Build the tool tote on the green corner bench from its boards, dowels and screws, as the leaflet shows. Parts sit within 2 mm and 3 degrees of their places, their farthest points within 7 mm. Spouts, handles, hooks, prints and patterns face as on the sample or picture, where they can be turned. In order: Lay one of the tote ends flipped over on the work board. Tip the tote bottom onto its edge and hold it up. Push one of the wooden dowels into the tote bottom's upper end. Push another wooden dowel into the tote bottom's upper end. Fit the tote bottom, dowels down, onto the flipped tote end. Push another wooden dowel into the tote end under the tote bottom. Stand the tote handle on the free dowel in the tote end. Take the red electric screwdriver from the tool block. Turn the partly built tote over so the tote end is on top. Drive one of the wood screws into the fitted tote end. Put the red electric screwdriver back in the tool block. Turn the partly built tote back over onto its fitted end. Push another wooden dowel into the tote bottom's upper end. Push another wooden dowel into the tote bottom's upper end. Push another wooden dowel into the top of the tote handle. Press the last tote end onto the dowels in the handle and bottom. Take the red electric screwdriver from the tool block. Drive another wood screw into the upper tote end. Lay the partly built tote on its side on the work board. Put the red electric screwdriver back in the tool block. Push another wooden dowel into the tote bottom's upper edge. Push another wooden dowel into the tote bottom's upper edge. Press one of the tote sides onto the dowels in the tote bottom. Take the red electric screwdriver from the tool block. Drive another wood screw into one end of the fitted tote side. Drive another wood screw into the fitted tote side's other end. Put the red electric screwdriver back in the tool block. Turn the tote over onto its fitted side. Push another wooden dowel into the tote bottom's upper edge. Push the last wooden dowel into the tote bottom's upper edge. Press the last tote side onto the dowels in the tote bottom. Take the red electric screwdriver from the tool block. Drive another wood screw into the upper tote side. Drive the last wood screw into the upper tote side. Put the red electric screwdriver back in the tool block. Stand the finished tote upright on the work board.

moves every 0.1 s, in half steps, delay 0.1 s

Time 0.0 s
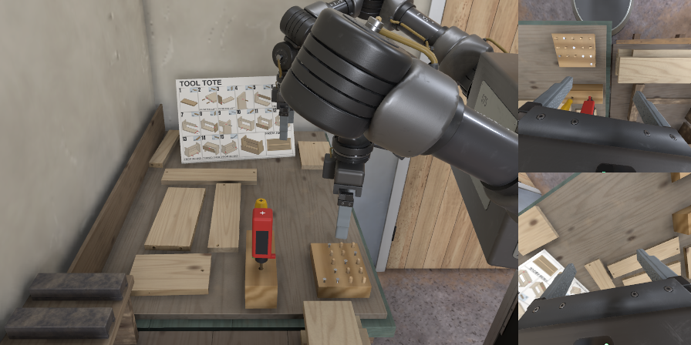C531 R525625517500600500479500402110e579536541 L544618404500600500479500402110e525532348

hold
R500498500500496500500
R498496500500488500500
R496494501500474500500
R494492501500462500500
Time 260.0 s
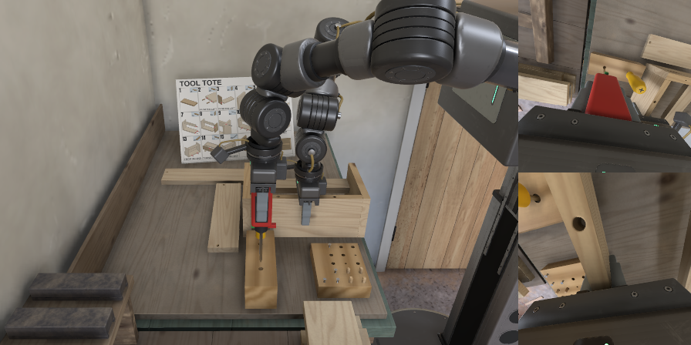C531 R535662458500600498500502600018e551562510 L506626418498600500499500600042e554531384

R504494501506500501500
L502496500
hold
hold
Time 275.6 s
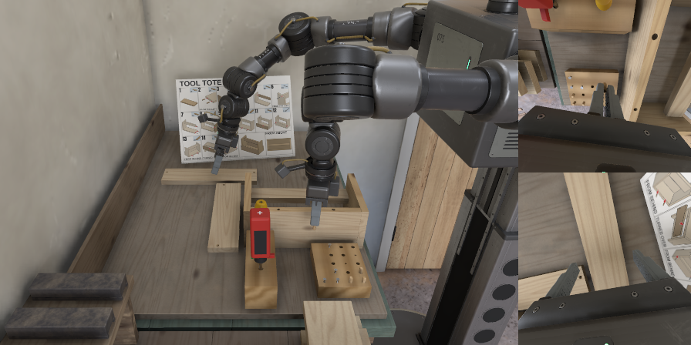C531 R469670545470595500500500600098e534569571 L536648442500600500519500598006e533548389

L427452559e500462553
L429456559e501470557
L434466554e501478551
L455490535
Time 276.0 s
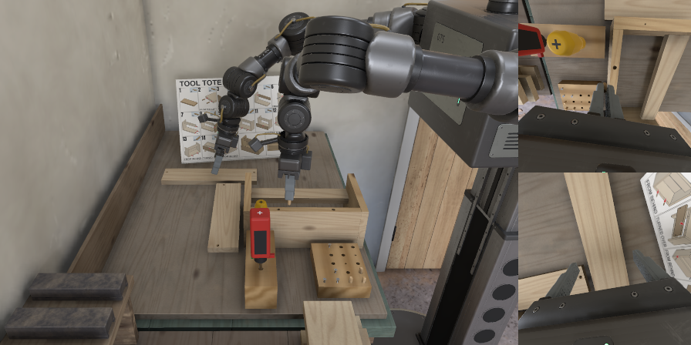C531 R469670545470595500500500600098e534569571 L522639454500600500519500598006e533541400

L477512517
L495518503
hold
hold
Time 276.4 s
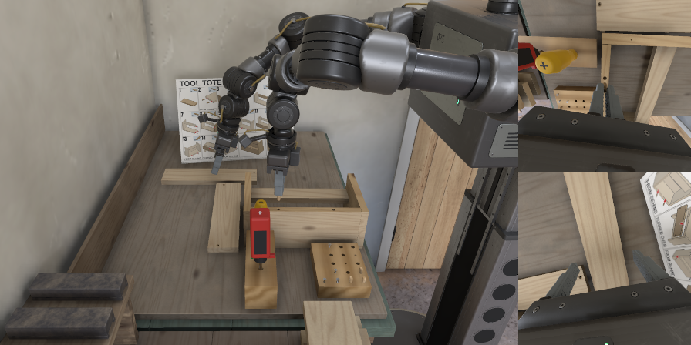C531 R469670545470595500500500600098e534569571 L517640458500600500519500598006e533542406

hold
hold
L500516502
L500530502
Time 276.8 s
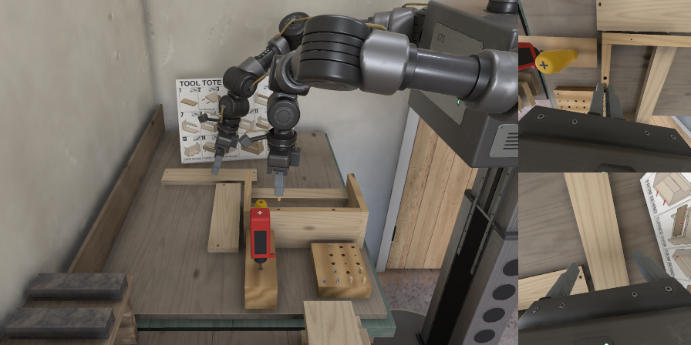C531 R469670545470595500500500600098e534569571 L518640458499600500519500598006e533542406

L500536502
L498530502
L500524502
L500518500
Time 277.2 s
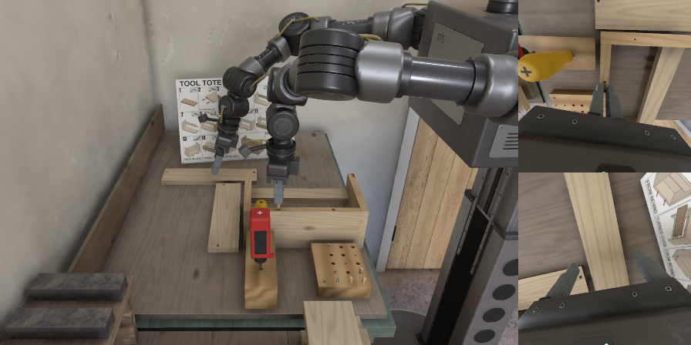C531 R469670544470595500500500600098e534569571 L517647458500600500519500598006e532547407

L502510500500500498500
hold
hold
L500502500
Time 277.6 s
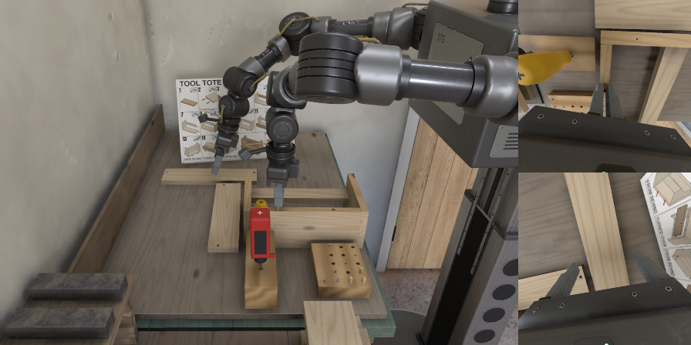C531 R469670544470595500500500600098e534569571 L518649458500600500519500598006e532548408

hold
L500502500502500500514
hold
hold
hold
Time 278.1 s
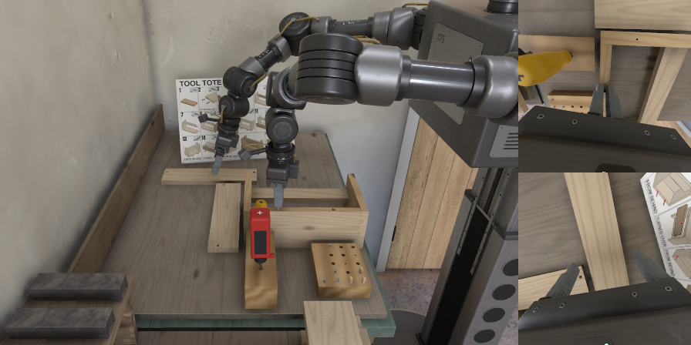C531 R469670544470595500500500600098e534569571 L517649458501600500519500598009e532549407

hold
hold
hold
hold
L500480500
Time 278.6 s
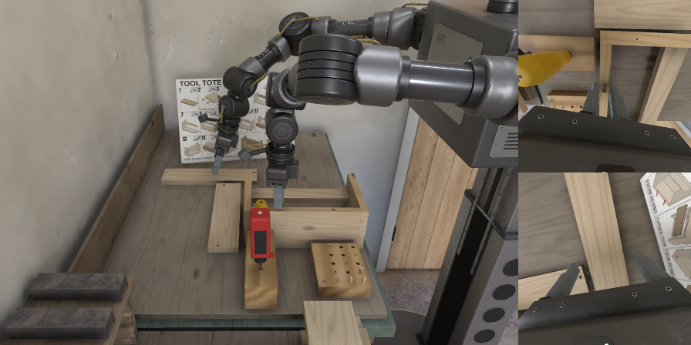C531 R469670545470595500500500600098e534569571 L518649458501600500519499598020e532549407

L499466496
L498474484
L496496474
L497516478
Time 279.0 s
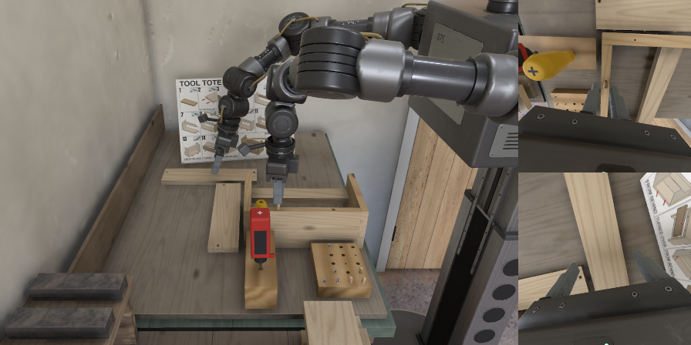C531 R469670545470595500500500600098e534569571 L517645457501600500519499598020e532546405

L498528490
L500532500
L500532502
L502538500
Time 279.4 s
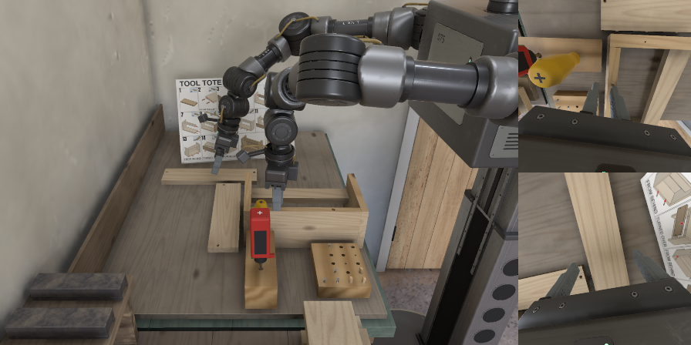C531 R469670544470595500500500600098e534569571 L517648454501600501519499598020e532548403

L502540498
L502534498
hold
L499518496
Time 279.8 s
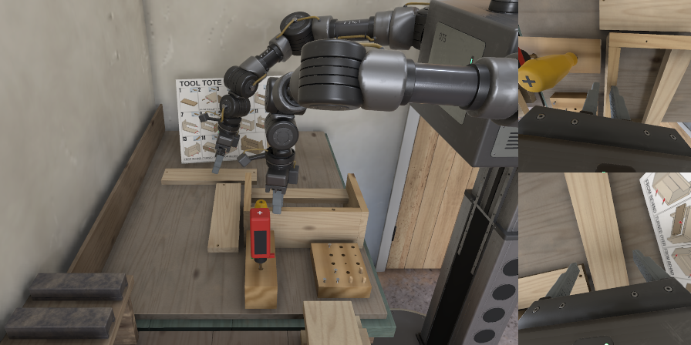C531 R470669544469595500500500600098e534569571 L517650455500600502519498598020e532550403

L499506496496500499500
L499504496
L500502498
hold
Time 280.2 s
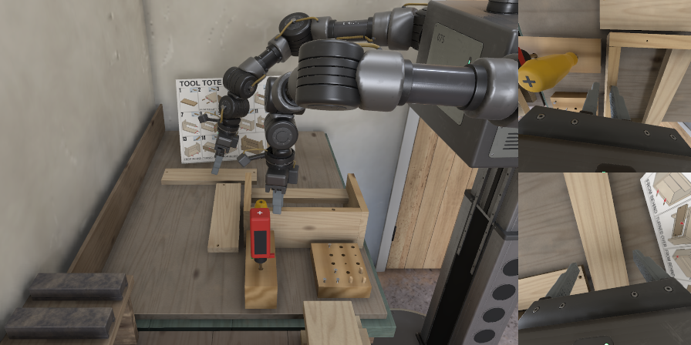C531 R469670545470595500500500600098e534569571 L517650455500600501519499598020e532550403

hold
hold
hold
hold
L505488497500500500503
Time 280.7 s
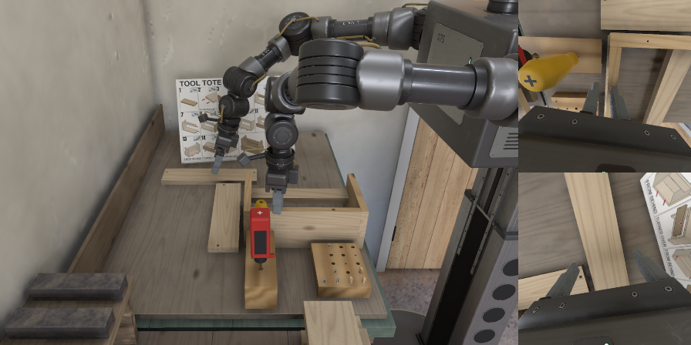C531 R469670545470595500500500600098e534569571 L517650455500600500519500598020e532550404

L514478491500500500503
L543486472500502500503e503480469
L576506454e503492450
L596518442500502500500
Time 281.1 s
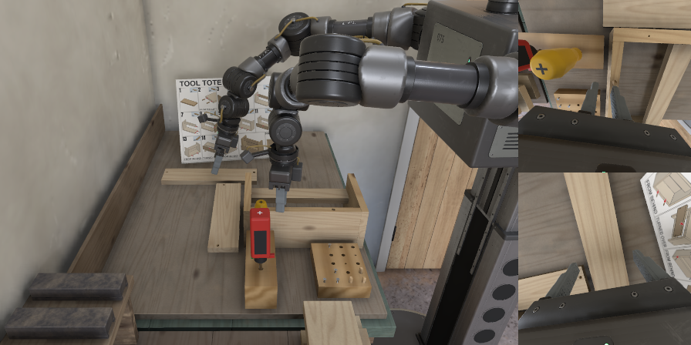C531 R469670545470595500500500600098e534569571 L520648452500600500520500598023e532547401

L597520439500502500500
L597522441
L596522442500502498500
L597522441500504498500
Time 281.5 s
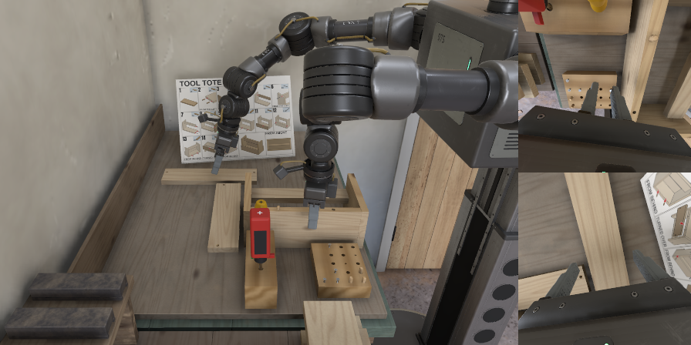C531 R469670544470595500500500600098e534569571 L540652440500600500521500598023e533550390

L596522444e504526472
L591530447e502534481
L578538454500502500500
L549546471
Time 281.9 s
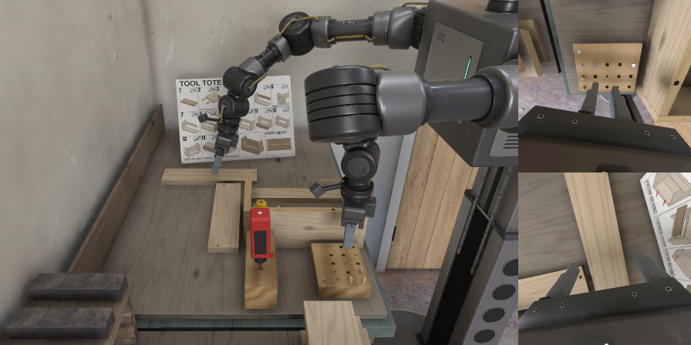C531 R469670544470595500500500600098e534568571 L559656429500600500522500597023e534555383

L522542487
L505530497
hold
hold
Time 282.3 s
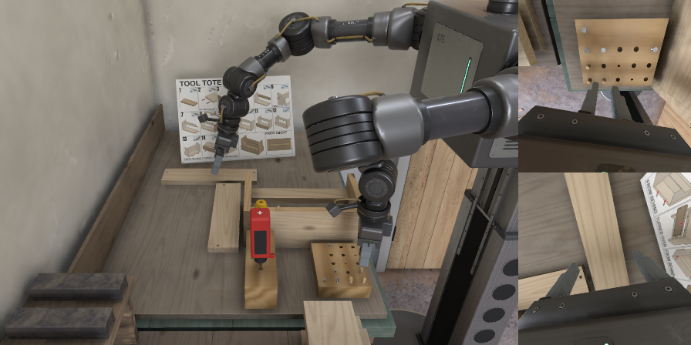C531 R469670544470595500500500600098e534569571 L566665425500600500523500597023e535565381

hold
hold
L500516498
L499530496
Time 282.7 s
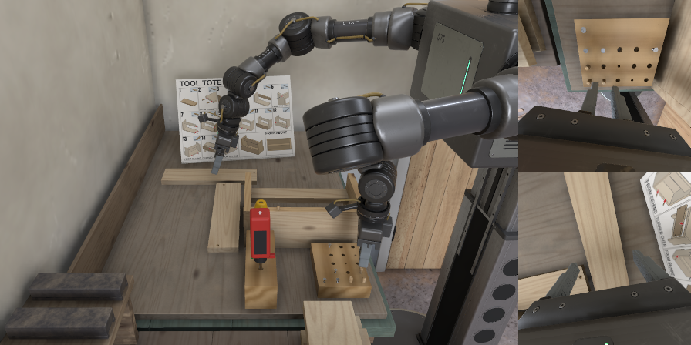C531 R469670545470595500500500600098e534569571 L566665425500600500523500597023e535565381

L499538496
L498534498e508536492
L500520500e506526492
Le505514497
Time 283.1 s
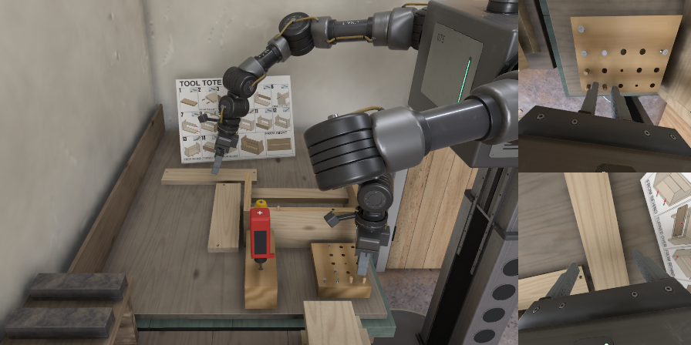C531 R469670544470595500500500600098e534569571 L565671424500600500523500597023e536572379

hold
L500500500
hold
hold
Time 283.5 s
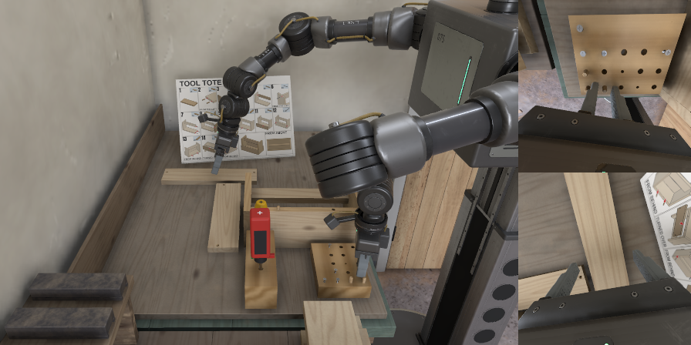C531 R469670545470595500500500600098e534569571 L565672424500600500523500597023e536573379

L500500500500500500477
hold
hold
hold
hold
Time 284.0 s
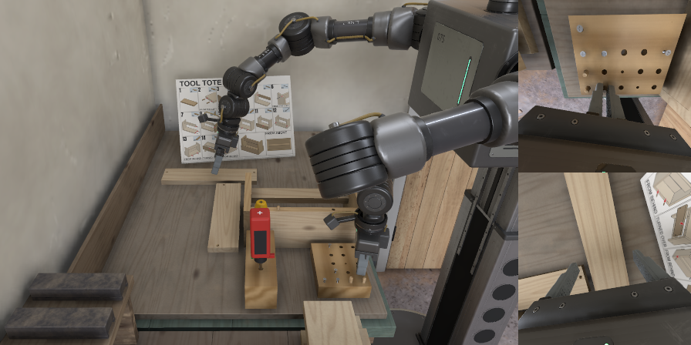C531 R469670544470595500500500600098e534569571 L565672424500600500523500597007e536573379

hold
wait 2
L500482500
L500462500
L497444507
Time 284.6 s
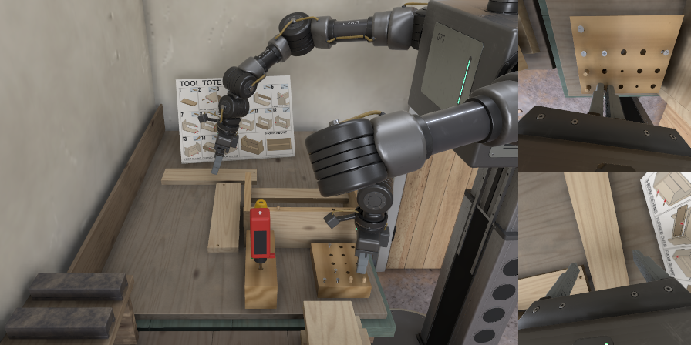C531 R469670544470595500500500600098e534569571 L565670424500600500523500597006e536572379

L494438520
L485436544
L476436565
L470438576
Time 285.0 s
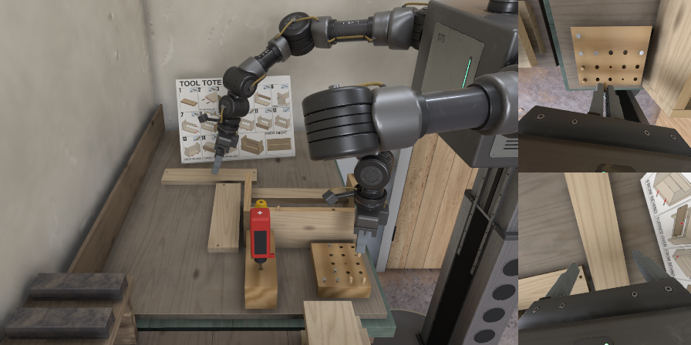C531 R469670544470595500500500600098e534569571 L563658430500600500523500597006e534561384

L469438581e493434569
L470440578e499434568
L470440578
L472446574
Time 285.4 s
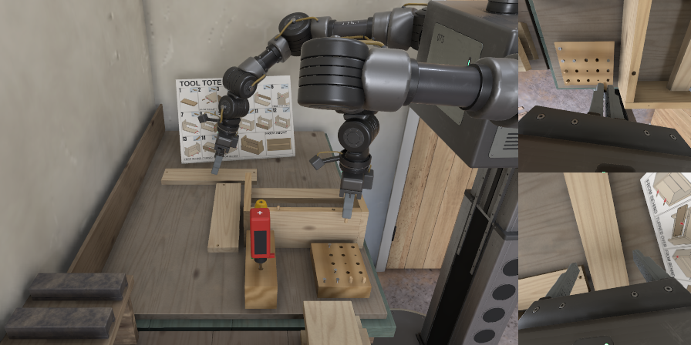C531 R469670545470595500500500600098e534569571 L557645446500600500523500597006e532548398

L476458565
L483484545
L492510520
L497516505500500500500
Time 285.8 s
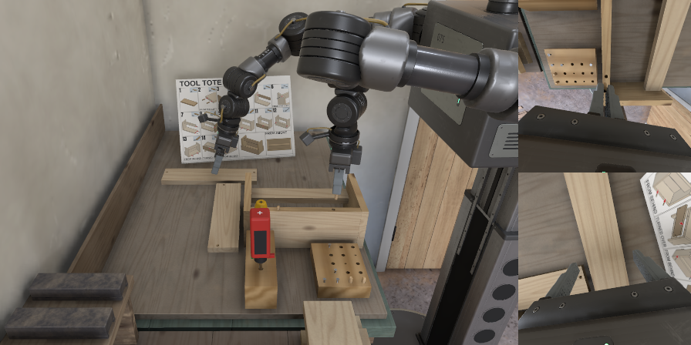C531 R469670545470595500500500600098e534569571 L553639458500600500523500597006e533541407

hold
hold
hold
hold
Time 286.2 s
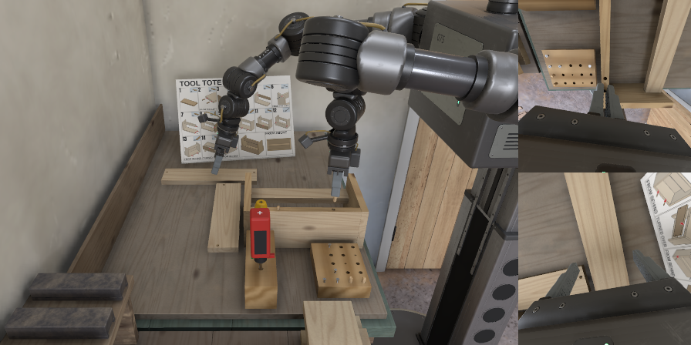C531 R469670544470595500500500600098e534569571 L552640458500600500523500597006e533542408

L500514502
L500530502
L500534502
L500530500
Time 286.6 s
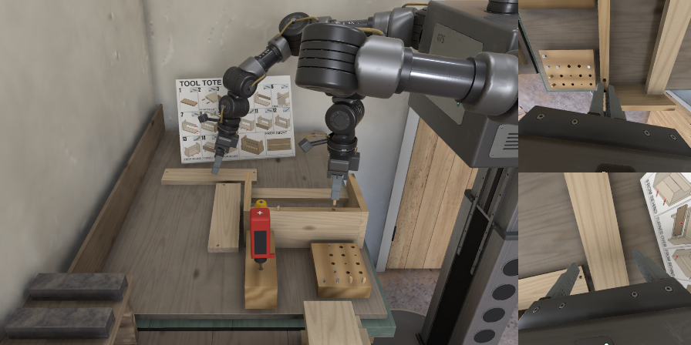C531 R469670544470595500500500600098e534569571 L552644458500600500523500597006e532545409

L500524500
L502518500
L502510500
hold
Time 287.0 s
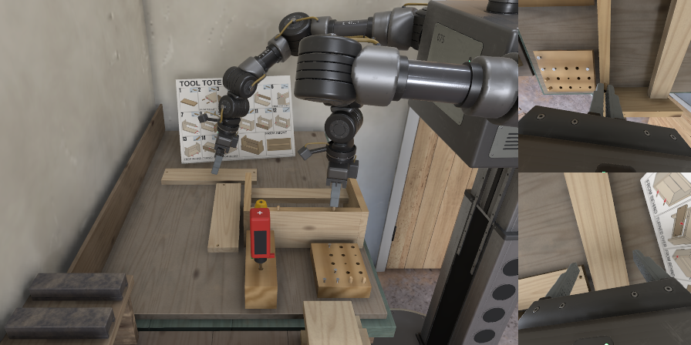C531 R469670544470595500500500600098e534569571 L552648458500600500523500597006e532549410

hold
hold
hold
L502500500500500500514
hold
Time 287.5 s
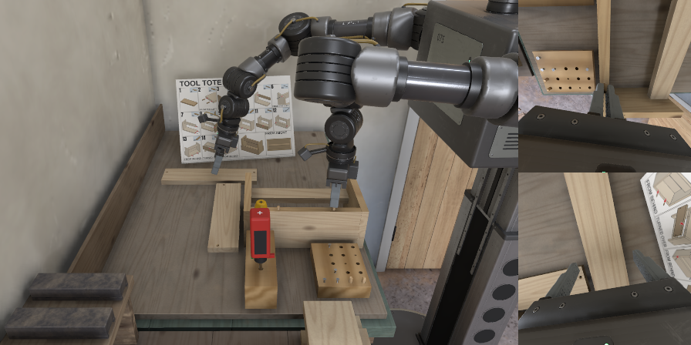C531 R469670545470595500500500600098e534569571 L552649458500600500523500597006e532550410

hold
hold
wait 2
L500482500
L499466496
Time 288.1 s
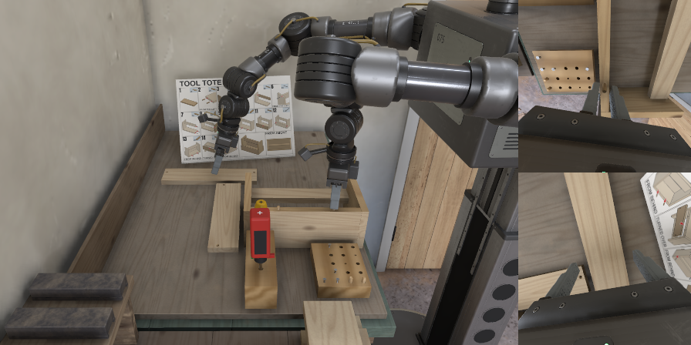C531 R469670544470595500500500600098e534569571 L553649458500600500523500597020e532550410

L495474485
L494494475
L495514479
L498526490
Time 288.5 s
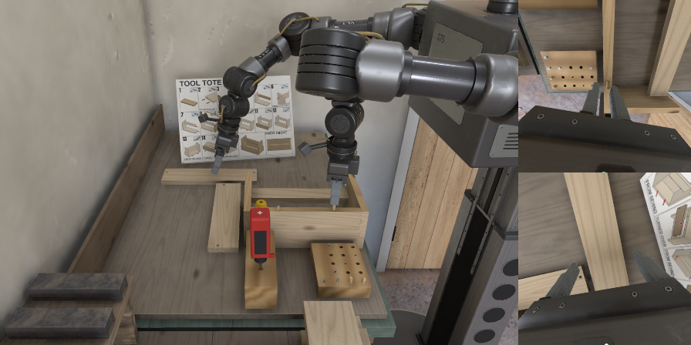C531 R469670545470595500500500600098e534569571 L552645457500600500523500597020e532546406

L500532498e499524506
L500532502e497520507
L500536502
L500538500
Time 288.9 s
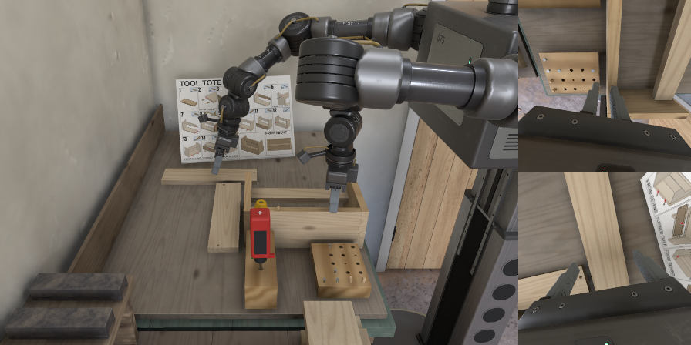C531 R469670545470595500500500600098e534569571 L551649455500600500523500597020e532550406

hold
L499528496
L499518496
L499506496
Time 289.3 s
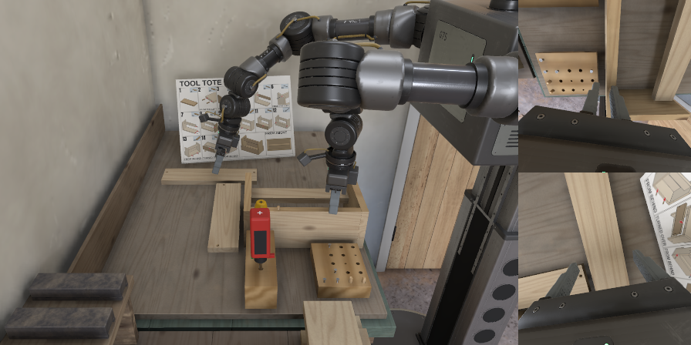C531 R470670544469595500500500600098e534568570 L552650455500600501523499597020e532551405

L499502496
hold
hold
hold
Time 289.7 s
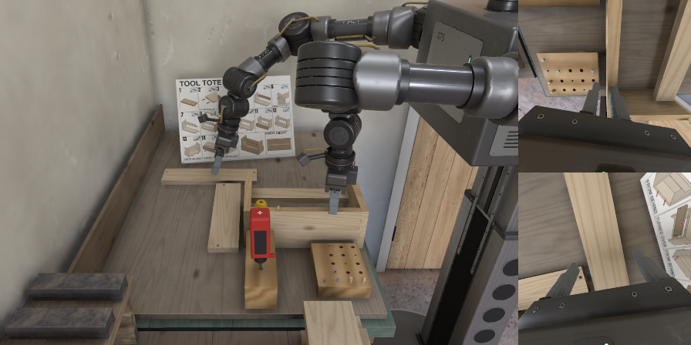C531 R469670545470595500500500600098e534568570 L551650455500600500523500597020e532551406

hold
hold
hold
L500504500
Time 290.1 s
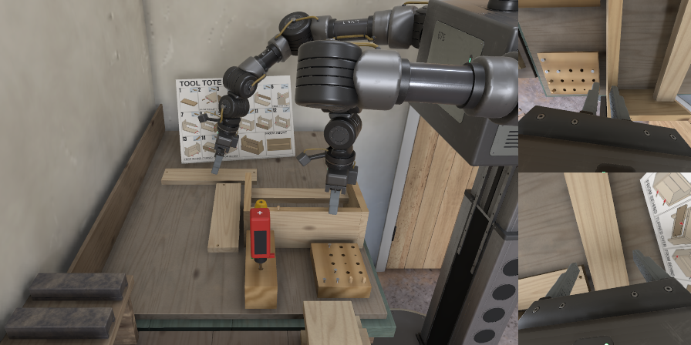C531 R469670545470595500500500600098e534568570 L551650455500600500523500597020e532551406

L500506500
hold
hold
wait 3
R489516498
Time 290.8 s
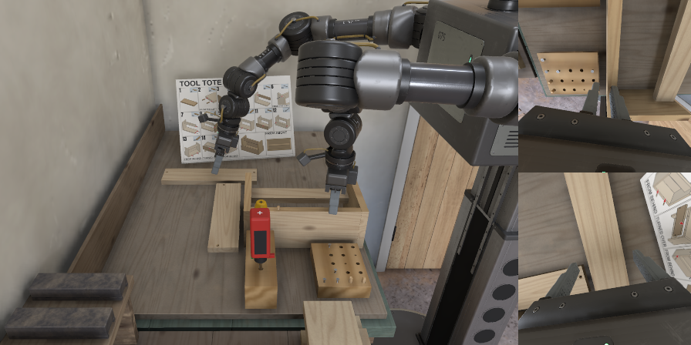C531 R469670545470595500500500600098e534568570 L552650455500600500523500597020e532551406

R481532498500500498500
R479542497500498498500
R481540498
R484538500
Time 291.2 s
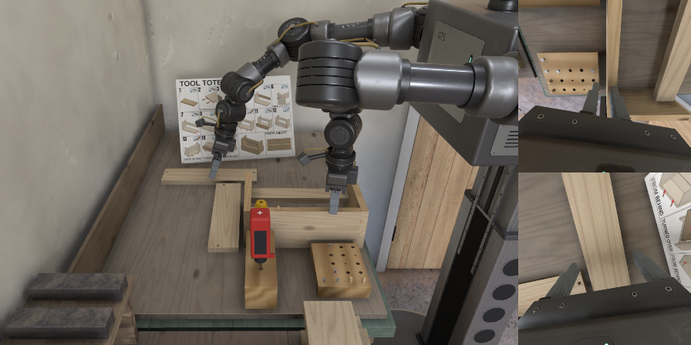C531 R466675544471596500499500600098e533573566 L552650455500600500523500597020e532551406

R488532501
R494520499
hold
hold
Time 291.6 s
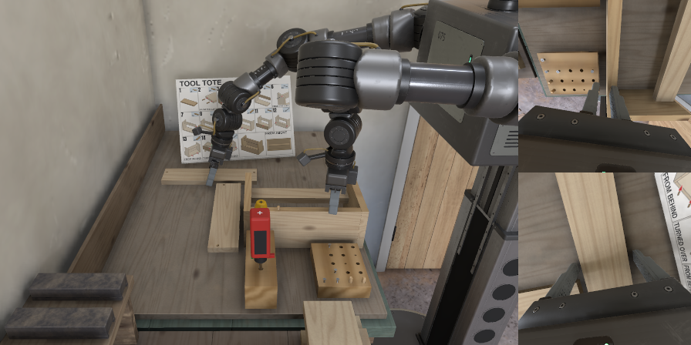C531 R464681544471596499499500600098e533579561 L551650455500600500523500597020e532551406

hold
hold
hold
hold
R496500499
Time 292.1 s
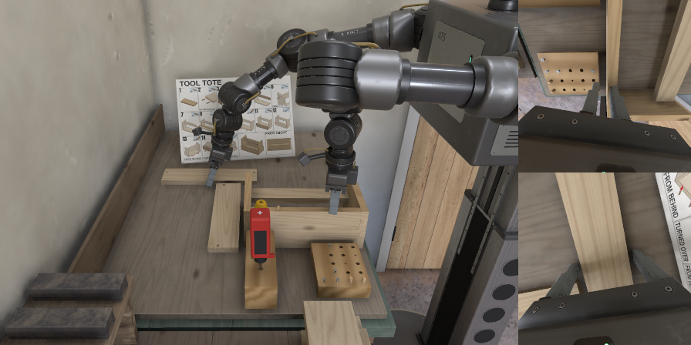C531 R464681544470596499499500600098e533579561 L552650455500600500523500597020e532551406

R495500497
hold
hold
hold
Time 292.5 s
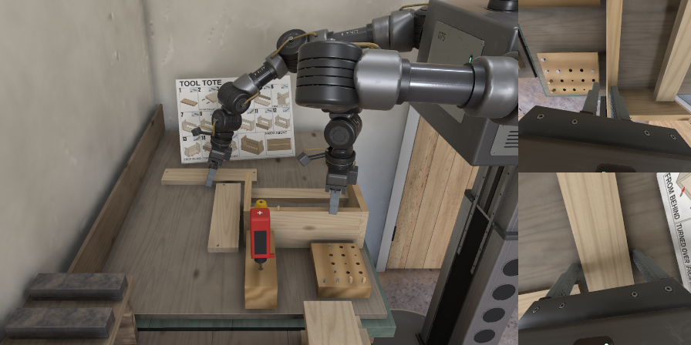C531 R463681544470596499499500600098e532579560 L552650455500600500523500597020e532551406

hold
R498500500500500500460
R498502500500500500460
R500502500500500500460
R500500500500500500460
R500500500500500498490
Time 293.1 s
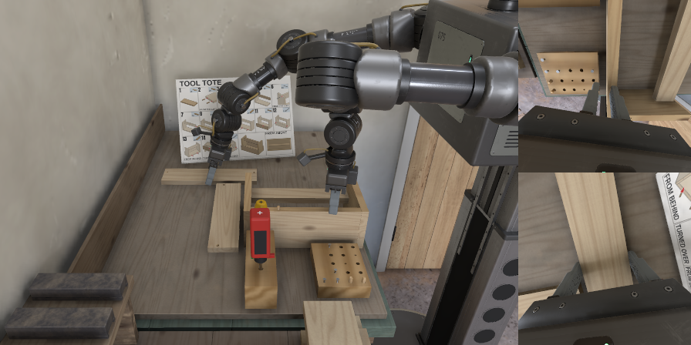C531 R463681544470595500499500600080e533579560 L552650455500600500523500597020e532551406

R500500500500500498490
R500500500500500500490
hold
hold
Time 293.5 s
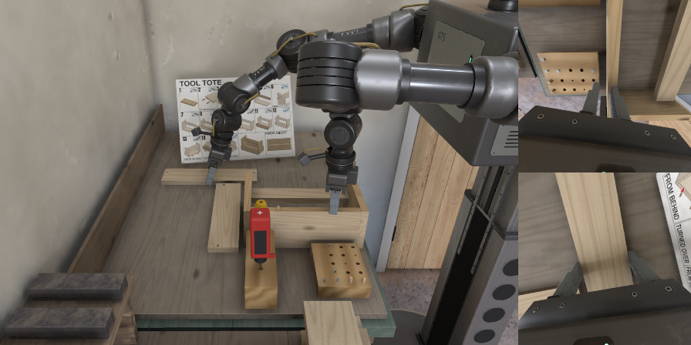C531 R463681544470596499499500600080e533579560 L552650455500600500523500597020e532551406

hold
hold
hold
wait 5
R500480500 L497488497500498500540
